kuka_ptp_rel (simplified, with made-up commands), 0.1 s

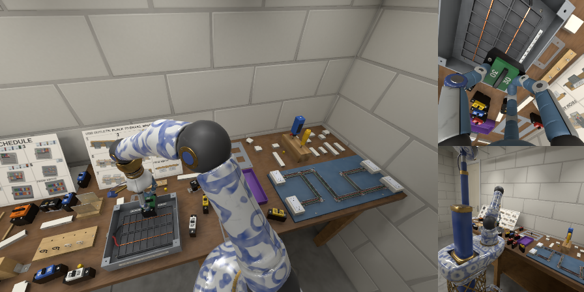R joints -25 33 21 92 -13 58 49, 443 315 1025, 0 -1 -100, 100 0 0, 28, tips 0 -47 149, 5 7 146, -7 7 147. Torso joints 593. Base. Camera 20 132 1624, 72 -18 -67, -25 -97 0

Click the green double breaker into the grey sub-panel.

PTP_REL {A1 0.05, A2 -0.15, A3 0.02, A4 0.18, A5 0.03, A6 -0.07, A7 -0.01}
GRIP(12.6)
SET_base({forward -0.3, left 19.0, turn_left -0.02})
